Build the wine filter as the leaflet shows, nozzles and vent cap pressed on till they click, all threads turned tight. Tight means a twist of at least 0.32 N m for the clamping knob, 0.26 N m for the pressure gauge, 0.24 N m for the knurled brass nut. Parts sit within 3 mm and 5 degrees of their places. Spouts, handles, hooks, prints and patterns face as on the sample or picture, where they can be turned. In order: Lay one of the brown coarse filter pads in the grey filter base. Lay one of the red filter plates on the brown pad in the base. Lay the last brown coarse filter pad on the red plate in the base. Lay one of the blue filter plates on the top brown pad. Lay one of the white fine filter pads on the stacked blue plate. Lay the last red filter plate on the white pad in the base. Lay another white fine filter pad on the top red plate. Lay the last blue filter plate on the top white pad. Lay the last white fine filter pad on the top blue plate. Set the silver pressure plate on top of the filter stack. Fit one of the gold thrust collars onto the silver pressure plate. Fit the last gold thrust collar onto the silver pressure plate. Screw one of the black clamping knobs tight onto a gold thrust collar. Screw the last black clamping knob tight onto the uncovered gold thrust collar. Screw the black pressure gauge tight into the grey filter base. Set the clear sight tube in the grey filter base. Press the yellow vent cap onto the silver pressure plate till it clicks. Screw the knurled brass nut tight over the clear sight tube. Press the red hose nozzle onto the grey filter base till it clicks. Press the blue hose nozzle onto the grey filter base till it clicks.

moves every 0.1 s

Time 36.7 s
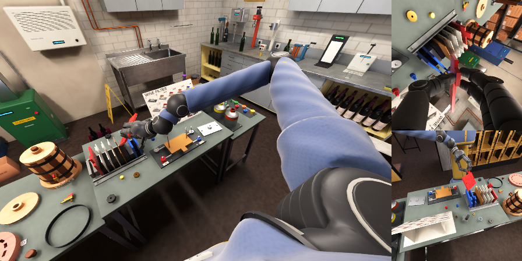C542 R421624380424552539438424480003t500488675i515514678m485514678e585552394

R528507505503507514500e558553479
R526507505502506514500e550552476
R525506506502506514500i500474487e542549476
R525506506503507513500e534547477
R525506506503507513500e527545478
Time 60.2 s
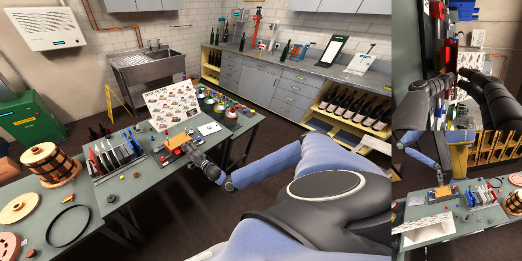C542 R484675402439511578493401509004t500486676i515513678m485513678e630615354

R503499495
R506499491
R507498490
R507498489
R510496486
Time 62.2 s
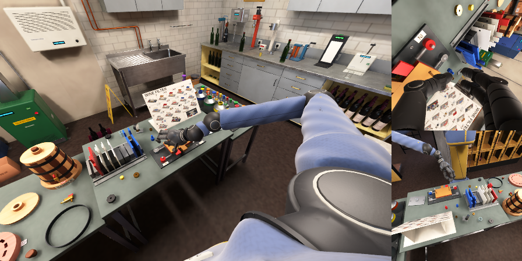C542 R453650394432562538431428494018t500479676i515520678m485520678e623578375

R470486501498488484500e451476533
R470486501498488484500
R470486501498488483500
R470486501498488483500
R469485501498489484500
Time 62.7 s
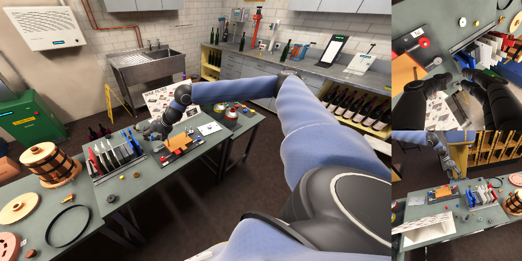C542 R437644395445581521417450478018t500479676i515520678m485520678e594565391

R469486501498489484500
R469486500498489484500
R468486500498489484500
R468487501499488484500e431469508
R467488501499488484500e431464504
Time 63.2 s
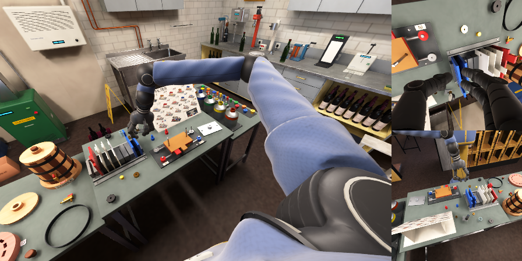C542 R421637396468594508412474460018t500479676i515520678m485520678e559550399

R466489502498489485500e428458498
R465490504499489485500e425462493
R465493508499489485500
R464496511499490486500
R463503516500492489500e427484481
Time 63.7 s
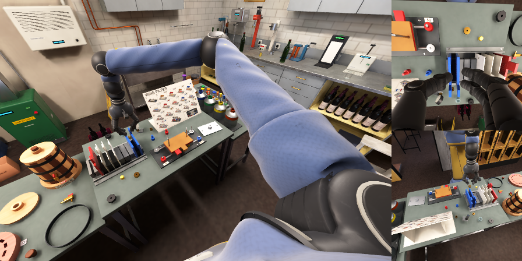C542 R403635401493600500418495442018t500479676i515520678m485520678e519533395

R463510522500494492500e432480477
R466515528500496495500e436480474
R470519532501498498500e446490476
R475518531e459507483
R482515523e470515489
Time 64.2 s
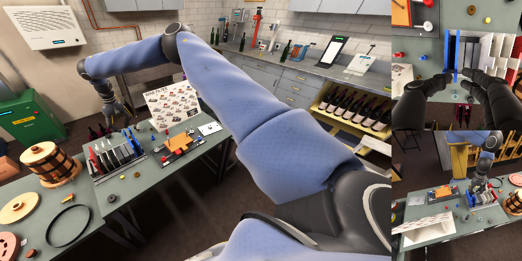C542 R387644417501600499421500438018t500479676i515520678m485520678e488526383

R489511514e480514493
R495505505e491509497
Re497507500
hold
hold
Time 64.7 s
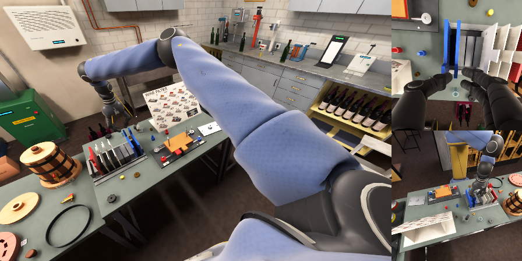C542 R385646420500600500421500438018t500479676i515520678m485520678e484529381

hold
hold
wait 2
R501499499
hold
hold
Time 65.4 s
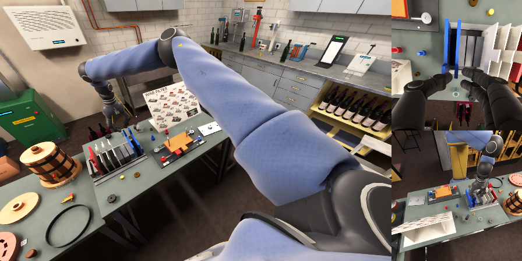C542 R385646420500600500421500438018t500479676i515520678m485520678e484529381

hold
R500506498
R501514498
R501515499
R500511499
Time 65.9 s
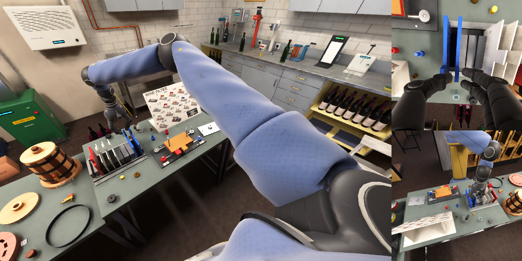C542 R385652420500600500421500438018t500479676i515520678m485520678e484532382

R499509498
R500508498
R501505498t500498501
R501502499t500496501
Rt500495502
Rt500500502i500497500m500497500
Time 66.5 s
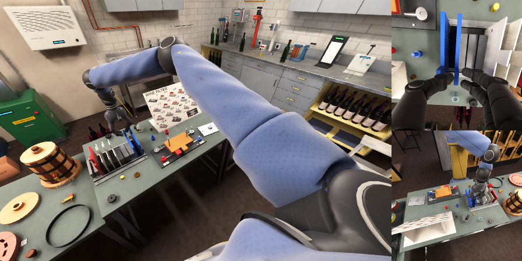C542 R385655420500600500421500438015t500482675i515520678m485520678e483535382

Rt500501501i500496500m500496500
Rt500503501i500496500m500496500
Rt500503500i500496500m500496500
Rt500500501i500496500m500496500
Rt500503499i500497499m500497499
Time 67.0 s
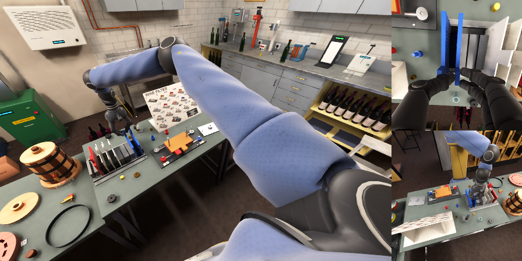C542 R385655420500600500421500438007t500485676i515515678m485515678e483535382

Rt500515493i500489495m500488495
Rt500526486i500481491m500481491
Rt500528484i500478490m500478490
Rm500478490
Rt500527485
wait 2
R500489498
